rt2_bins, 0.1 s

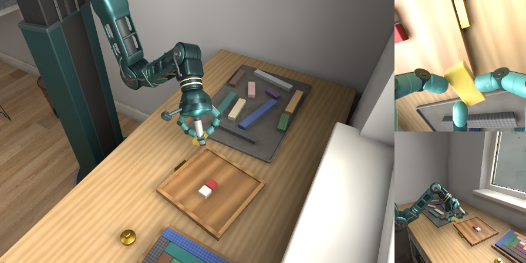R 453 -189 828, 25 -11 -96, -33 93 -19, 34, tips 0 -25 136, 24 14 137, -20 11 136. Base. Camera 634 -785 1473, -23 67 -70, 95 32 0

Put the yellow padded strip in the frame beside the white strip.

0 134 108 127 130 128 119 223 128 128 128 128 128 128 128 128 128 128 128 128
